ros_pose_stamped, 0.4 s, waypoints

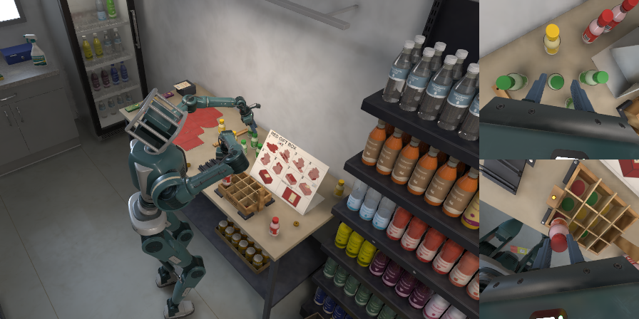R 381 17 1038, 0 0 -100, 90 -44 0, 29. L 683 338 1005, 43 -20 -88, -42 -91 0, 48. Base. Camera -105 -1332 2331, 29 70 -65, 93 -36 3
right_pose: {position: {x: 0.3814, y: 0.0175, z: 1.0385}, orientation: {x: 0.847, y: 0.531, z: -0.001, w: 0.001}}
right_gripper: {position: 0.0291}
left_pose: {position: {x: 0.6826, y: 0.3379, z: 1.0047}, orientation: {x: 0.948, y: -0.206, z: 0.238, w: 0.054}}
left_gripper: {position: 0.0477}
base: {forward: 0.0000, left: 0.0000, turn_left: 0.000}

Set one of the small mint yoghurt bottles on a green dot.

right_pose: {position: {x: 0.3834, y: 0.0195, z: 1.0202}, orientation: {x: 0.847, y: 0.531, z: -0.001, w: 0.001}}
right_gripper: {position: 0.0263}
left_pose: {position: {x: 0.6841, y: 0.3377, z: 0.9682}, orientation: {x: 0.947, y: -0.207, z: 0.239, w: 0.053}}
